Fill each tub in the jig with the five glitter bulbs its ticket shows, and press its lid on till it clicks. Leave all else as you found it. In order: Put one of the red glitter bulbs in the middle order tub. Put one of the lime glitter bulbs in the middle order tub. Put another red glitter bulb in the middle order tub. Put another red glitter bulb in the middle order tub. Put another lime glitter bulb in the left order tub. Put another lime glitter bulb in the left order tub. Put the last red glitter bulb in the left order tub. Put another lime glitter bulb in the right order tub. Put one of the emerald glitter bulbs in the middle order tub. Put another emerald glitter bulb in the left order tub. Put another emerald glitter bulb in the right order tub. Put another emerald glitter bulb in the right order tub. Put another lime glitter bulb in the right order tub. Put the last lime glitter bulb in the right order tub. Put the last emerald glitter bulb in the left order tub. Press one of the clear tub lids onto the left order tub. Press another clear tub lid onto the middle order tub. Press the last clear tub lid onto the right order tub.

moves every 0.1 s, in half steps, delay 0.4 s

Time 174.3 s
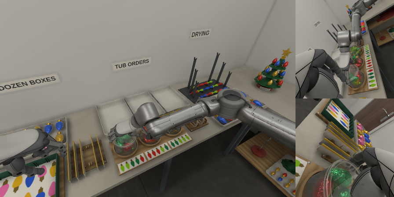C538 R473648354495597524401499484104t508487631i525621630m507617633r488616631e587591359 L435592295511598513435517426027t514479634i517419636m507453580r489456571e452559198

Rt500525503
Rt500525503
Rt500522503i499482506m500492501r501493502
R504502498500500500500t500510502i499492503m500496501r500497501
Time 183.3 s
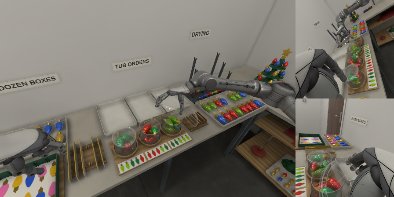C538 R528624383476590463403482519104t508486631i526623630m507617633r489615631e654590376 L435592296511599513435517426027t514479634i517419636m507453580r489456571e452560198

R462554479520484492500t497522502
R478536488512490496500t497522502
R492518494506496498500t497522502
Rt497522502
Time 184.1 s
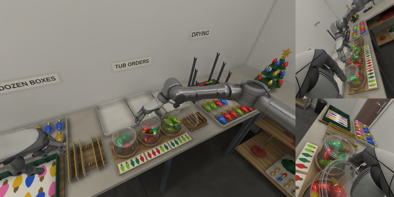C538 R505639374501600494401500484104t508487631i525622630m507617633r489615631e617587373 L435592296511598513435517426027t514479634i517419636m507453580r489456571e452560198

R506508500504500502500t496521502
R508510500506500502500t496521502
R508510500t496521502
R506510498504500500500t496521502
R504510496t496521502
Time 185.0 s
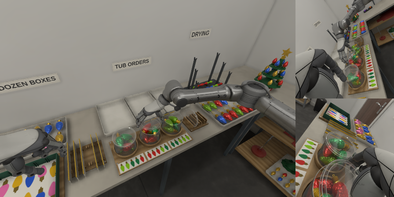C538 R506642374499600497401499485104t508486631i525622630m507617633r489615631e619589374 L435592296512598513435517426027t514479634i517419636m507453580r489456571e452560198

R504500490t496521502
R502500488t496521502
R502500488504500500500t496521502
R500502490508500502500t495521502i496476507
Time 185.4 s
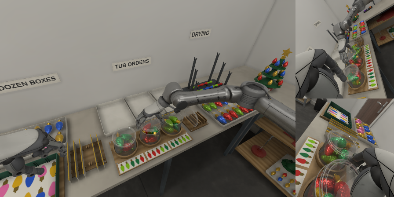C538 R506644373499600498401499484104t508486631i525622630m507617633r489615631e619590374 L435592296512598513435517426027t514479634i517419636m507453580r489456571e452560198

R500504492512500502500t495520502
R504504494512500502500t495520502i496475507
R508504496510500502500t495520502
R512504498508500502500t495520502
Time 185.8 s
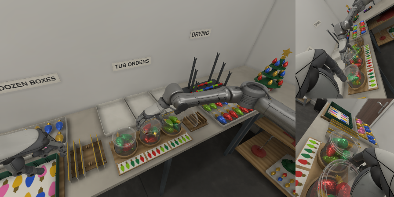C538 R506644372499600499401499485104t508487631i525622630m507617633r489615631e620590374 L435592296512598513435517426027t514479634i517419636m507453580r489456571e452560198

R512502498508500502500t495520502r502490502
R508502498508500502500t495520502
R502506500508500500500t495520502r503490502
R498508500510500500500t495520502
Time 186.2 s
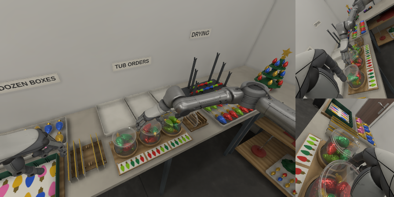C538 R507645371498600507401499485104t508486631i525622630m507617633r489615631e621590374 L435592296512598513435517426027t514479634i517419636m507453580r489456571e452560198

R498508500514500500500t494520502i496476507
R500508500t494520502e490502498
R502510500t494520502e496502498
R502512500t494520502e494508498
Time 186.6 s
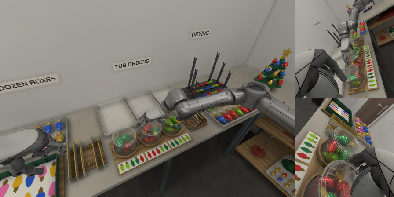C538 R507646371496599513401498485104t508486631i525622630m507617633r489615631e622590375 L435592296512598513435517426027t514479634i517419636m507453580r489456571e452560198

R504516500t494520502e496512498
R504520500t494520502e496512498 Le498508506
R504524500t494520501e496514498
R504526500t499525503i500477507m500491501r500495501e496516498 Le498510506
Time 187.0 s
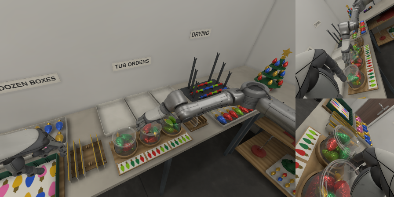C538 R506646372496598519401499485104t508486631i525622630m507617633r489614631e621590374 L435592296511598513435517426027t514479634i517419636m507453580r489456571e452559198

R504530500500500498500t499525503e494518498
R504534500t499525503e494522498
R500500500500500500500t499525503e494498500 L500500502
R502500500t499525503e496498500 Le498504504
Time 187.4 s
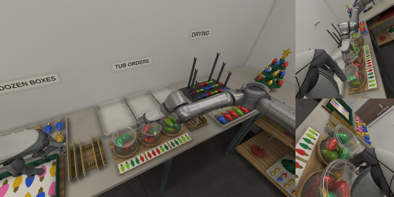C538 R506647372495598519401498485104t508486630i524623630m507617633r489614631e621591374 L435592295511598513435517426027t514479634i517419636m507453580r489456571e452559198

Rt499525503e496500500
R504502500500500500500t500525503
Rt500525503
Rt500525503
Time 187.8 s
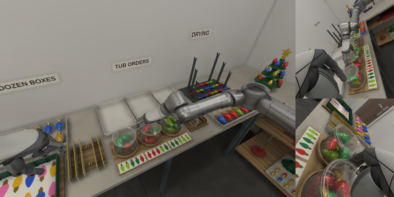C538 R506647372495598519401498485104t508487631i526623630m506618633r488615631e621591374 L435592295511598513435517426027t514479634i517419636m507453580r489456571e452560198

R504504500t500518503i498483506m500493501r500495501
R504502498t500506501i499494502m500497500r500498500
Rt500499500i501500500m500501500r500501500
R504500500t500499499i501500500
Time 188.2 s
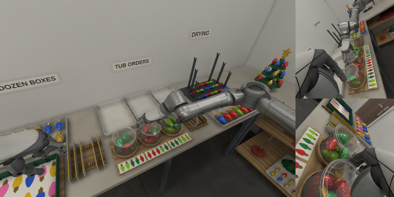C538 R506647372495598519401498484104t508487631i526623630m507618633r488615631e621590374 L435592296511598513435517426027t514479634i517419636m507453580r489456571e452560198

R502498500500500500500t500499499m500500499r500501500
Rt500500499i500499500m500501499r500501499
R502496500t500498498i500501498m500503497r500503498
R504494500t499493497i499504496m500507495r500508494
Rt499491496i499503496r501508494
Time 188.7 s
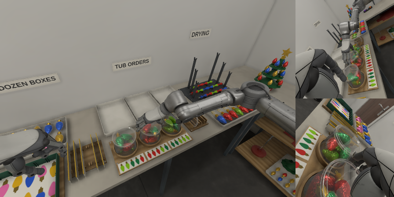C538 R506647372496598519401499484104t508484630i526625629m507619632r488617631e621590374 L435592296511598513435517426027t514479634i517419636m507453580r489456571e452560198

R502494498t499494498i499501499r501507495
R502490498i499498501
R502466498
R508438502500502500500t500499500
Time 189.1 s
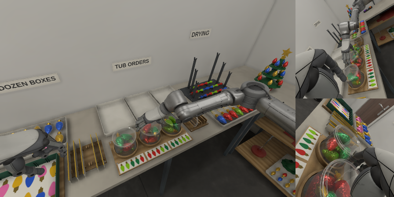C538 R506647372496598519401499484104t508482628i526626627m507622629r488620628e621590374 L435592296512598513435517426027t514479634i517419636m507453580r489456571e452560198

R526410511490508504500
R550398523478514512500
R583422540464524517500
R607458552454532523500
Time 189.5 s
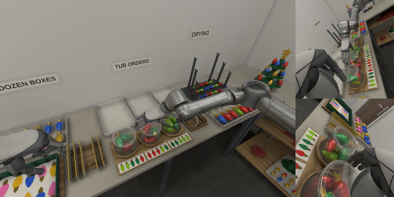C538 R506644372496598519401499484104t507477626i525627626m507626627r489627624e621588374 L435593296512598513435517426027t514479634i517419636m507453580r489456571e452560198

R621484558448536525500e644536503
R623492558447536527500e644532491 Le498496504
R621492556447536527500
R621496554446536525500
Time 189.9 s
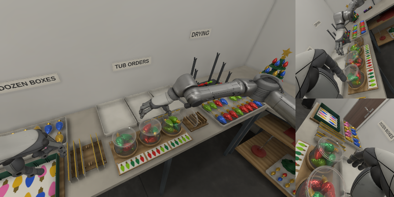C538 R515626376490599506401490495104t507476626i525626626m507627627r489627623e634581376 L435593295512598513435518426027t514479634i517419636m507453580r489456571e452560198

R619494556446534525500
R621498554448534525500
R617504552447536527500e603526452
R611512548447536527500e589526452
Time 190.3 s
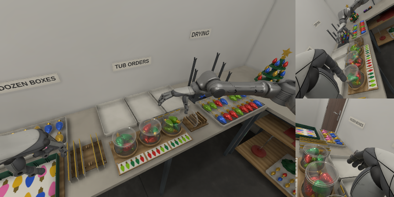C538 R538623386469592476407475526104t507476626i525626626m507627627r489627623e664588374 L435593296512598513435517426027t514479634i517419636m507453580r489456571e452559198

R601528542448534525500e573540453
R589544536448534525500
R575558529450532525500
R562562523456530523500
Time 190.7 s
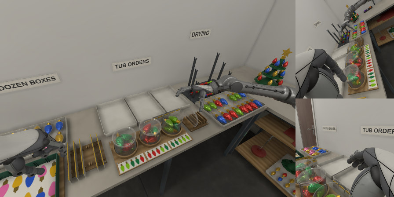C538 R561622397445571456422475558104t507476626i525626626m507627627r489627623e688593365 L435592296512598513435517426027t514479634i517419636m507453580r489456571e452559198

R546554515466524517500
R530540509474516511500
R516522504486508506500
hold
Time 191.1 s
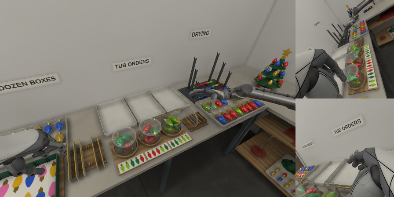C538 R579629404422541452443488582104t507476626i525626626m507627627r489627623e703602355 L435592296512598513435517426027t514479634i517419636m507453580r489456571e452559198

hold
hold
hold
hold
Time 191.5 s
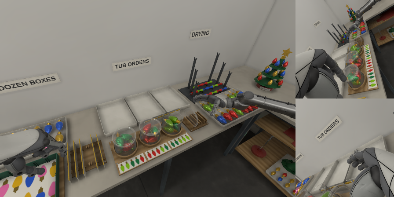C538 R586637407413524456455500589104t507476626i525626626m507627627r489627623e707611350 L435592296511598513435517426027t514479634i517419636m507453580r489456571e452559198

R500498496
R498498496
hold
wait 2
R484512490t499495498i500504497m500504497r500504497
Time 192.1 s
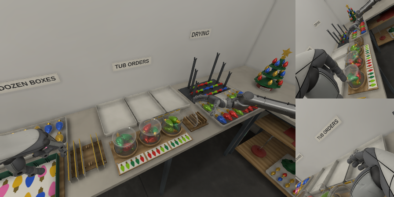C538 R586637407413525456455500589104t507476626i525626626m507627627r489627623e707610350 L435592296511598513435517426027t514479634i517419636m507453580r489456571e452559198

R464528479
R445544469r500503497
R437550467i500501499
R443552469
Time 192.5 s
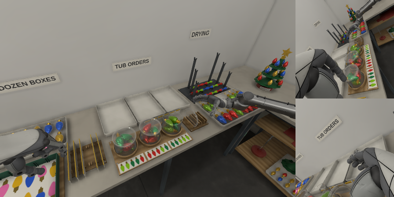C538 R585637407413525456455500589104t507476626i525626626m507627627r489627623e706610350 L435592296511598513435517426027t514479634i517419636m507453580r489456571e452559198

R456548475
R472540481
R482530488
R492516496
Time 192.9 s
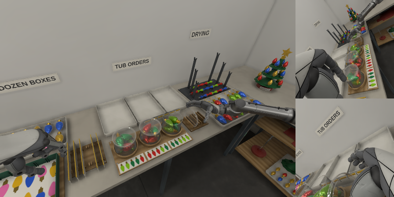C538 R573646401414524456455500589104t507472625i525630623m507630624r489630620e701614354 L435592296511599513435517426027t514479634i517419636m507453580r489456571e452559198

hold
hold
hold
hold
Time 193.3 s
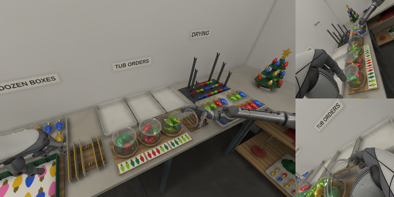C538 R568654398413524456455500589104t507472625i525630623m507630624r489630620e696619356 L435592296511598513435517426027t514479634i517419636m507453580r489456571e452559198

hold
hold
R504498500
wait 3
Rt501504502i500497503m500496503r500497503
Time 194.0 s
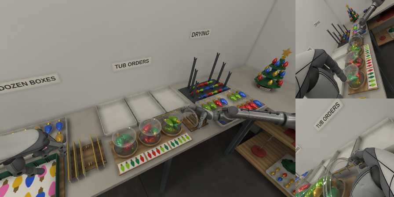C538 R567654398413525456455500589104t507472625i525630623m507630624r489630620e696619356 L435592296511598513435517426027t514479634i517419636m507453580r489456571e452559198

Rt501508502i500493505m500493505r500493505
Rt501511504i500490507m500490507r500490507
Rt501511505i500489507m500489507r500489507
Rt501510506i500489507m500489507r500489507
Rt500503502i500499501m500499501r500495503
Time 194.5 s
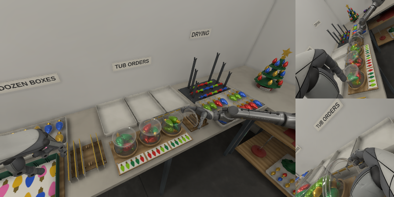C538 R568654398413525456455500589104t507472625i525630624m507630624r489630620e696619356 L435592296511598513435517426027t514479634i517419636m507453580r489456571e452559198

Rt500504500i499495501m500502498
Rt500511502i498489503
Rt500514503i498488503m500498499
Rt499511503
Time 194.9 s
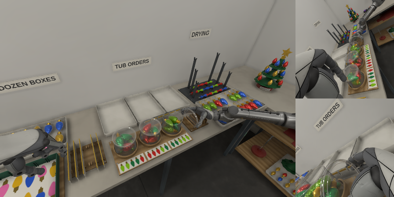C538 R568654398413525456455500589104t508480629i526623630m507617633r489618629e696619356 L435592296511598513435517426027t514479634i517419636m507453580r489456571e452559198

Rt500514503i498488504m500494502r500497501
Rt500513503
Rt500513503
Rt499512502
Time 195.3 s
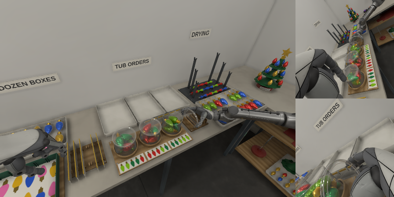C538 R568654398413525456455500589104t508484629i526620630m507618631r489616630e696619356 L435592296511598513435517426027t514479634i517419636m507453580r489456571e452559198

Rt499512502
R500486498t499519503i498483505m500493501r500496501
R500462498t499524503i498479506m500491501r500495501
R500434498t499524503
R502414498504496500500t499524503m500491502r501495501
R498400498510490496500t498524503e500414518
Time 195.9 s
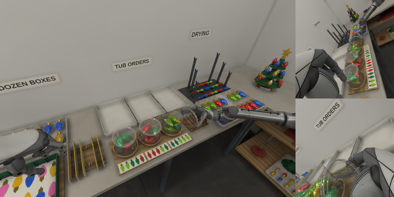C538 R568654398413525456455500589104t508486630i526621630m507617632r489616630e696619356 L435592296511598513435517426027t514479634i517419636m507453580r489456571e452559198

R492390500520480490500t498524503
R482400498532472485500t498523503
R476430496540464481500t498523503
R470458493542460481500t498523503
